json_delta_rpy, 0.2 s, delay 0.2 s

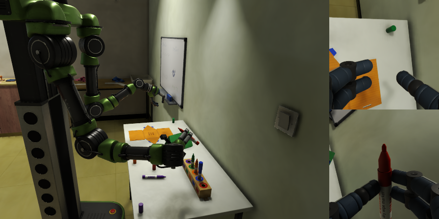R 597 -158 1025, 46 88 11, 43 -33 84, 10, tips 0 -12 144, 12 16 146, -12 14 147. L 477 470 980, 41 35 -84, 90 -2 43, 29, tips 0 24 145, 12 -22 146, -12 -22 146. Base. Camera 469 -1006 1458, 3 94 -34, 100 -2 3

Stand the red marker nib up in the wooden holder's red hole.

{"right": {"position": {"x": 9.2, "y": -22.1, "z": -29.7}, "rotation": {"roll": 6.7, "pitch": 10.1, "yaw": -7.9}, "grip": 0.00}}
